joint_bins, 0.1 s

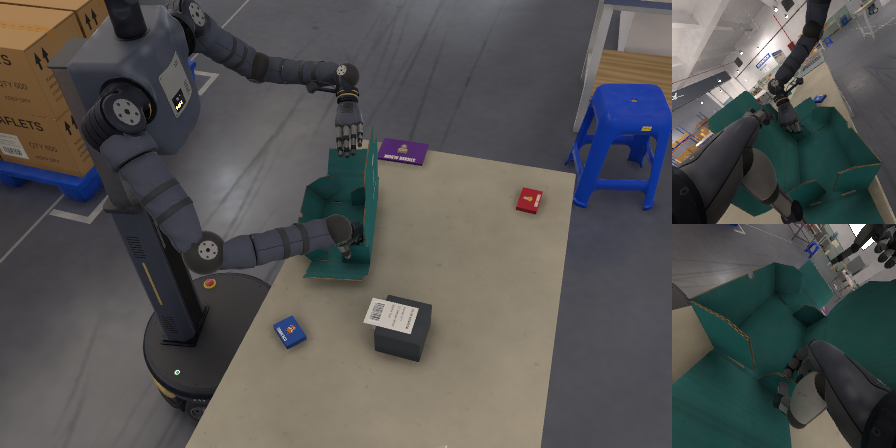R joints 39 30 -57 73 82 -56 -74, 535 -115 39, 15 1 -99, -3 100 0, 0, tips 19 36 105, 19 50 107, 7 46 61, -10 43 56, -22 42 51. L joints 23 35 -24 92 96 -71 -67, 490 136 181, 5 -41 -91, -12 90 -41, 96, tips 15 36 106, 21 -130 107, 4 -131 108, -13 -131 104, -31 -125 84. Torso joints 822. Base. Camera 734 -1204 1264, -15 69 -71, 99 14 -7

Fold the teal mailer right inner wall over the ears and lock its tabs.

128 128 128 128 128 128 128 1 128 128 128 128 128 128 128 128 128 128 128 128 128 128 128 119 131 130 142 116 142 146 255 128 128 128 128 128 128 128 128 128 128 128 128 128 128 128 128 128 128 128
